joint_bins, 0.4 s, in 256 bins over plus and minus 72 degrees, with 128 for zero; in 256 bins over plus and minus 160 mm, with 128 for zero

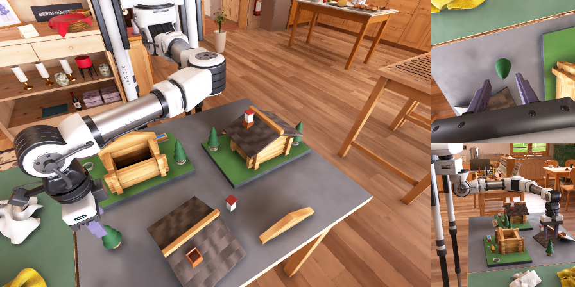R joints -15 91 91 84 89 89 12, 760 -262 921, 0 0 -100, -99 -16 0, 48. Torso joints 665. Base. Camera 1071 -95 1372, -69 26 -67, 35 94 0

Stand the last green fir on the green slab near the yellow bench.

128 123 133 127 132 123 128 110 128 128 128 128
